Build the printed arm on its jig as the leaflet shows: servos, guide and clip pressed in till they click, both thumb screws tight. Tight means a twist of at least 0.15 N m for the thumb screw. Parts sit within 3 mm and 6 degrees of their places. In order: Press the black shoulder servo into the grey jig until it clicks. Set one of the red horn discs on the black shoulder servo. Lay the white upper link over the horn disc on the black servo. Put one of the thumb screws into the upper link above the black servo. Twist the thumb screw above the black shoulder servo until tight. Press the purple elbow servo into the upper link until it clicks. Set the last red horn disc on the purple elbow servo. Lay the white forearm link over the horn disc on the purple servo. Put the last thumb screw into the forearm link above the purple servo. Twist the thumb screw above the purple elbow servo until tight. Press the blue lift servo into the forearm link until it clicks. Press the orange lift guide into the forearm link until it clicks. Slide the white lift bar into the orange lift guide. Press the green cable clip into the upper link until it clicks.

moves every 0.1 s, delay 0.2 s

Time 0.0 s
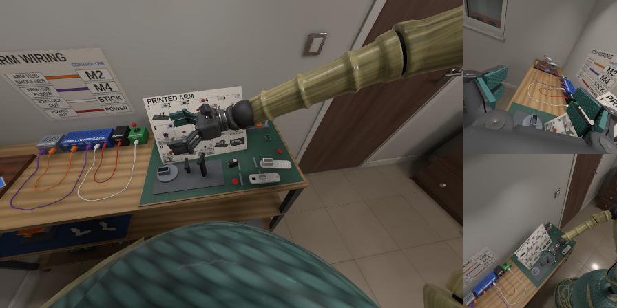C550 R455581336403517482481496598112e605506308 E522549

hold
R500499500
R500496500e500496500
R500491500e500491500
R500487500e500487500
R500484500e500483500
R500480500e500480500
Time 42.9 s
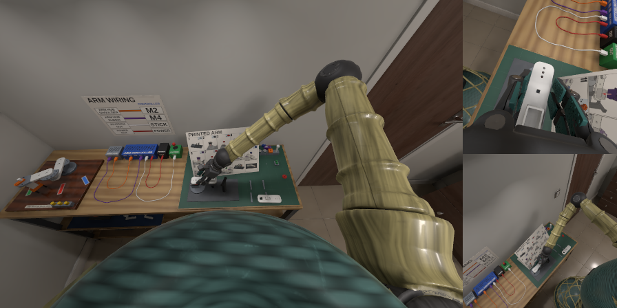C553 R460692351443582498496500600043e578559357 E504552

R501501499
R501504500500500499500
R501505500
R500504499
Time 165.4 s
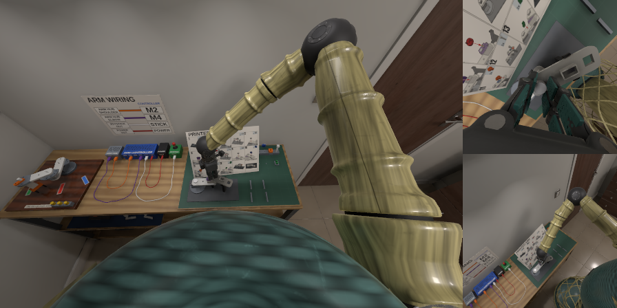C553 R475682351499600499518499402020e558536354 E504552

R499503500500551499500
R499503500499552500500e488492497
R499503500499552500500e488493497
R499503500500552499500e486492497
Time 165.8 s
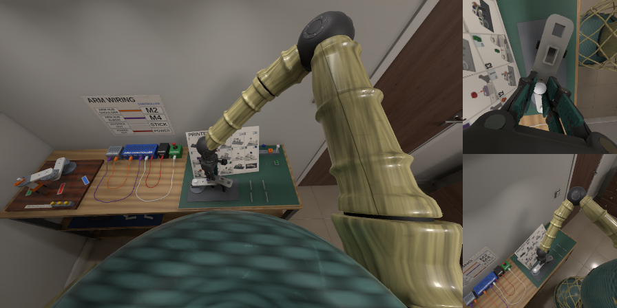C553 R475682351499600499444499417020e554532353 E504552

R499503500500552499500
R499503500499552499500e483490495
R499503500499552499500e484490495
R499503500500552499500
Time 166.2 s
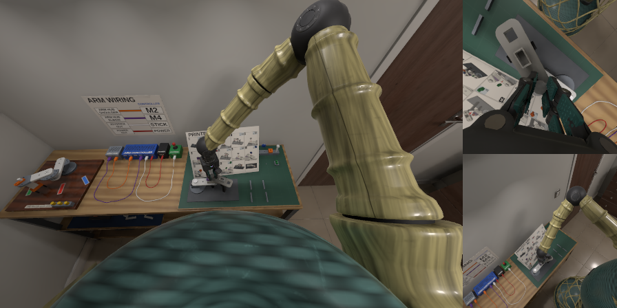C553 R475682351500600499402500481020e548528351 E504552

R499503500500552499500e476487492
R499503500500552499500
R499502500500552499500e472486489
R499502500500552499500
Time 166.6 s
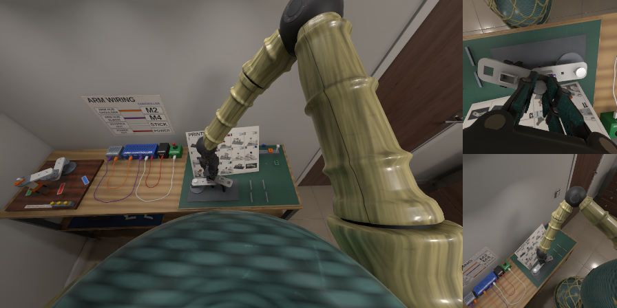C553 R475682351500600499417501556020e538521347 E504552

R499502500499552500500e468486486
R499502499500548500500e471489487
R499502499500528499500
hold
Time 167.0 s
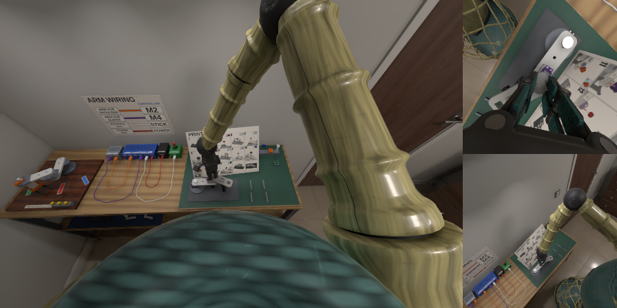C553 R475682351499600499480501598020e526515342 E504552

hold
hold
R499501500500500500514
R499500500500500500510
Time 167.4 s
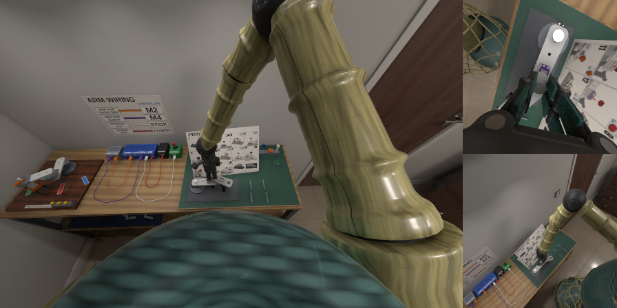C553 R475682351500600499488501599020e525515341 E504552

R499499500500496500500
R500499500500477500500
R500500499500458501500e527512513
R501500500500449501500
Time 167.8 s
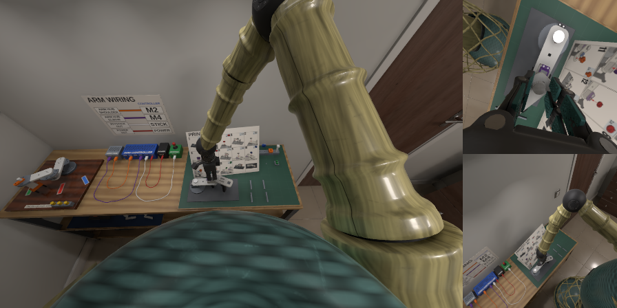C553 R475682351500600499473501596031e527515342 E504552

R501500501500447501500e532517514
R500500501500448500500e530518513
R499500499500448500500
R499500499500448501500e522515509
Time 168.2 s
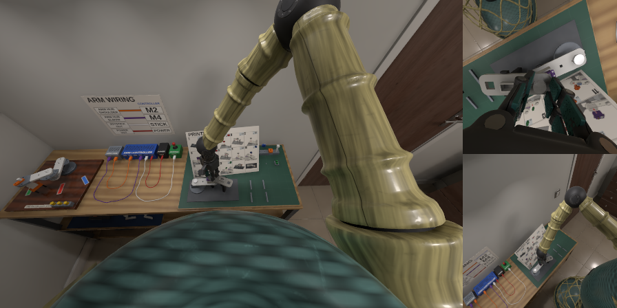C553 R475681351500600499413501549031e540522348 E504552

R500501500500447501500e522516509
R500500500500448501500e519514507
R500500500500448501500e516513506
R500500500501449501500e515512505
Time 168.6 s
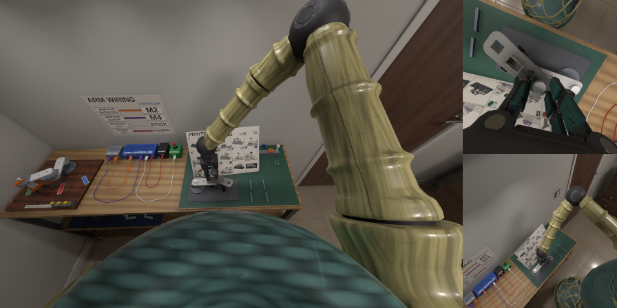C553 R475682351500600498404499472031e550529351 E504552

R500500500501450500500
R500500500500450500500e510509503
R499500499500450501500e513512504
R500501499500450501500
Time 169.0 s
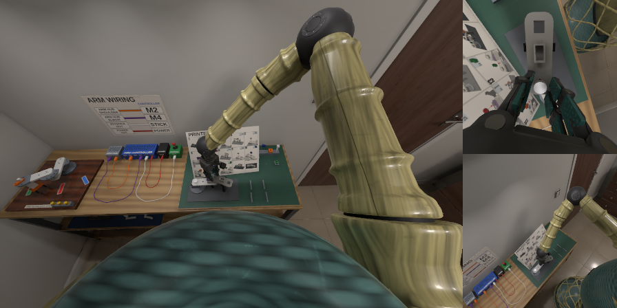C553 R475682351500600499451499413031e555533353 E504552

R501500500500450500500e510509503
R499500500500450500500
R500500500501450501500e508508502
R500500500501450501500
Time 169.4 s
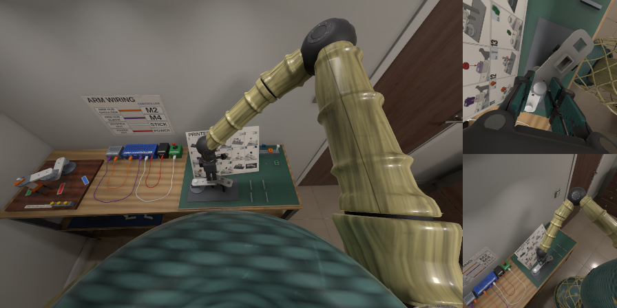C553 R475682351500600498524498403031e559538354 E504552

R500500500500450501500e505505501
R500500500500450500500e507507502
R500500500500450500500
R500500500500450501500e505506501
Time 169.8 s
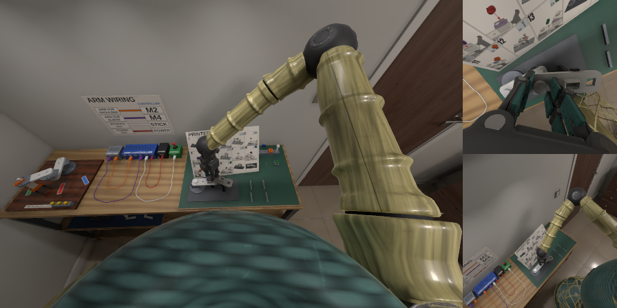C553 R475682351500600499585499447031e562540355 E504552

R500500500500450501500e506506501
R500500499500450501500e505506501
R500499500500450501500e504504501
R500500500500450501500e504504501
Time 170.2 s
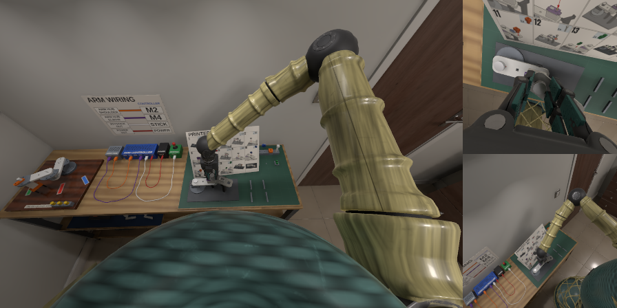C553 R475682351500600498598501520031e564542355 E504552

R499500500501451500500e503504501
R500500499501451500500
R500500500500450501500e502502500
R500500500500453501500e505506501
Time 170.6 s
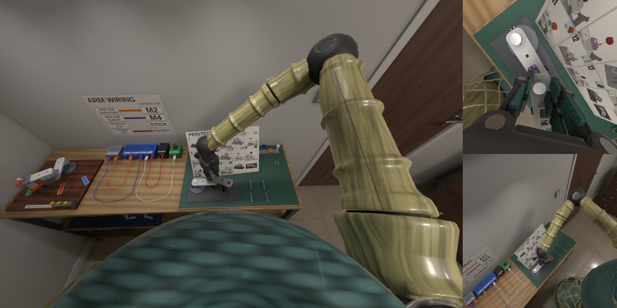C553 R475682351500600499558501582031e565544356 E504552

R500500500500471500500
R500500500500490500500
hold
R499500499500500500487
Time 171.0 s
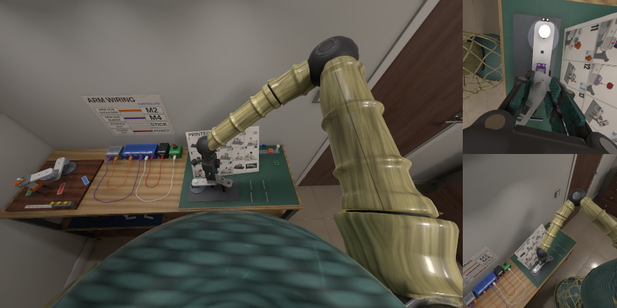C553 R475682351500600499516501599031e566545356 E504552

hold
hold
hold
R500500500500504500500
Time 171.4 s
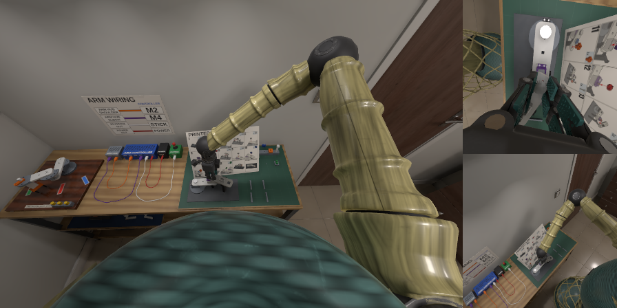C553 R475682351500600498516502599021e566545356 E504552

R500500500500522500496
R500500500500541499500e499499500
R500501500500549499500
R500501500500551499500e496496499
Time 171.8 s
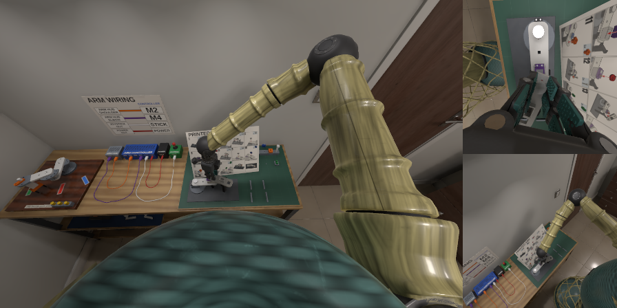C553 R475682351500600498546501589020e566545356 E504552

R500501500500551499500e496496499
R500502500500551499500e497498500
R500502500500552499500
R500502500500552499500e496498500
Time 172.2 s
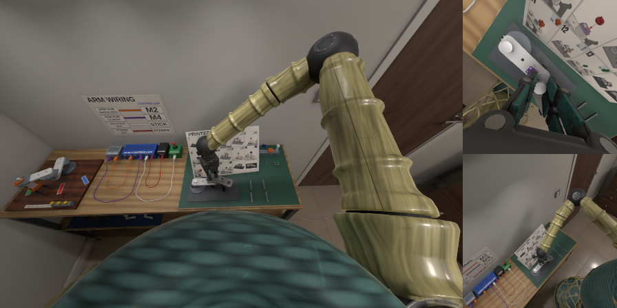C553 R475682351500600499595501531020e565543356 E504552

R500502500500551499500
R500502500500551500500e495497499
R500502500500551499500
R500502500499551499500e494497499
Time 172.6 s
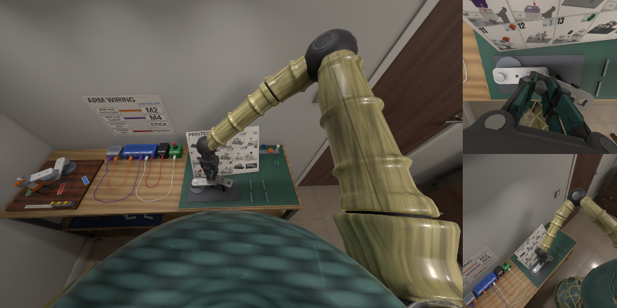C553 R475682351499600499589500455020e563541355 E504552

R499502500499551499500e496499500
R500502500500551499500
R500502500500551499500e492495499
R499502500500552499500
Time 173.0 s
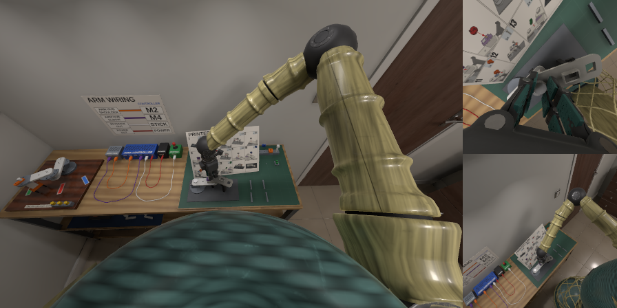C553 R475682351499600499532499405020e560538355 E504552

R499502500500552499500e490493498
R499502500499551500500
R499502500499551500500e492494498
R499502500500551499500e490494498
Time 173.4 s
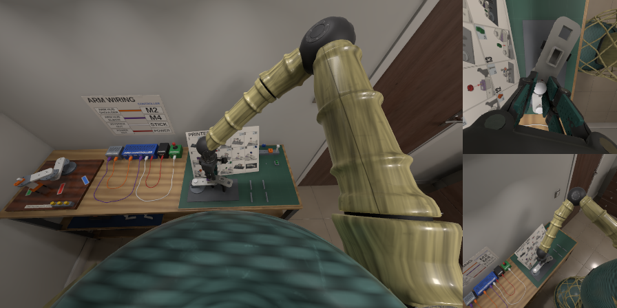C553 R475682351499600499456499410020e557535354 E504552

R499502500500551499500
R499502500499551500500e488492497
R499502500499552499500e487492497
R499502500500552499500e485491496
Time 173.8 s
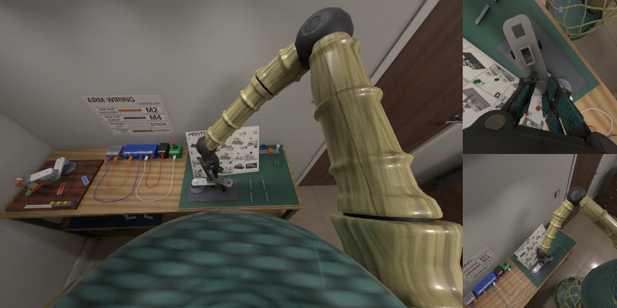C553 R475682351500600499406499467020e552531352 E504552

R499502500500551499500
R499502500500551500500e480488493
R499502500500551499500
R499502500500552499500e476487492
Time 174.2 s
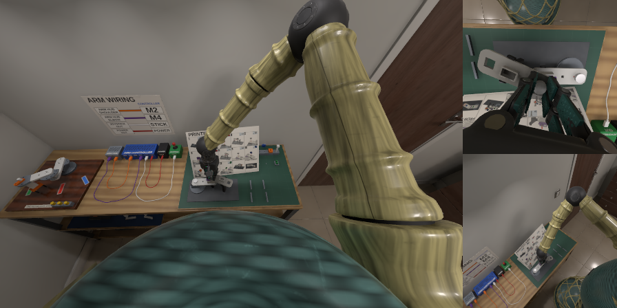C553 R475682351500600499410500543020e545526350 E504552

R499502500500551499500
R499502500499548500500
R499502500500530500500e483493493
R499502500500510499500
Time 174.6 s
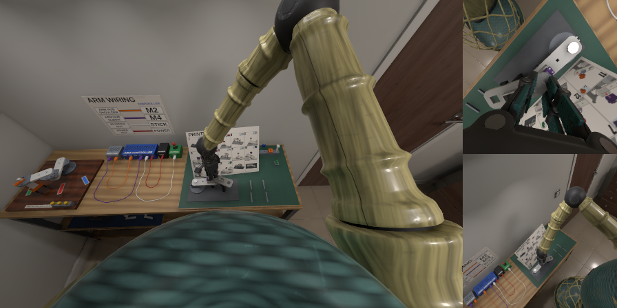C553 R475682351499600499464501593020e535520346 E504552

hold
hold
hold
R499501499
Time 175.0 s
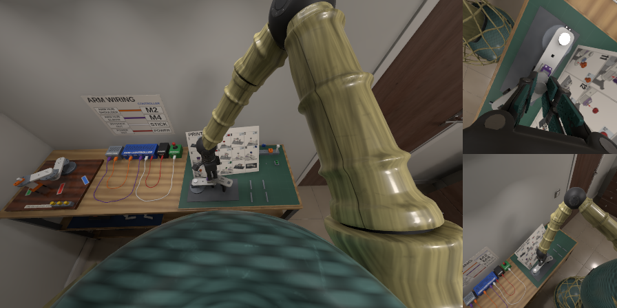C553 R475682351500600499473501596020e534519345 E504552

R499500499500500500515
R499500499500500500511
R499499500500496500500
R500499500500478501500
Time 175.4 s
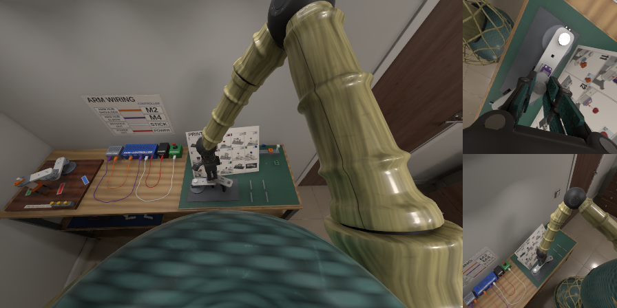C553 R475682351500600499474501596033e533519345 E504552

R501499500500459501500e526514511
R501500500500450500500
R501500501500449500500e523516510
R499500500500449501500
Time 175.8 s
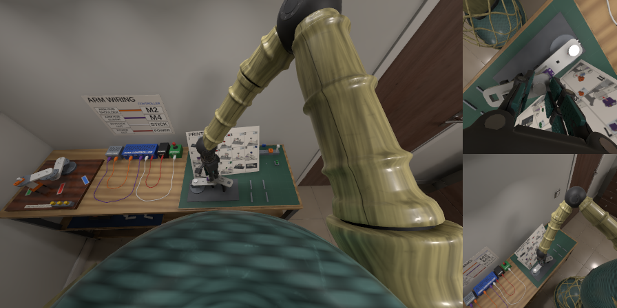C553 R475682351500600499429501571031e541523348 E504552

R499500499500449501500e520514507
R500501499500449500500e518514507
R501500500500449500500
R500500500500449501500e513510504
